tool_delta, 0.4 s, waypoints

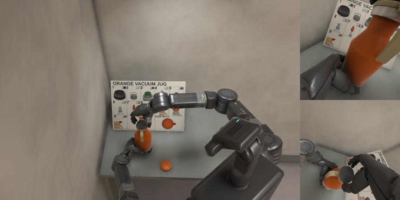R -86 1191 909, 1 100 0, -91 1 42, 62, tips 15 8 124, 24 85 125, 6 85 126, -10 41 60, -21 40 55. L -95 1394 902, 73 59 35, 43 0 -90, 85, tips 15 1 125, 24 -98 125, 5 -98 126, -10 -43 56, -22 -42 51. Base. Camera 1418, -3 74 67, 100 4 0

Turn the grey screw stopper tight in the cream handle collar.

R500501500499501418501t500500500i499500500m500501500r500500503l500500502 L500500500500500500485t502469499i500513502m500517499r500500500l500500500 B500500500
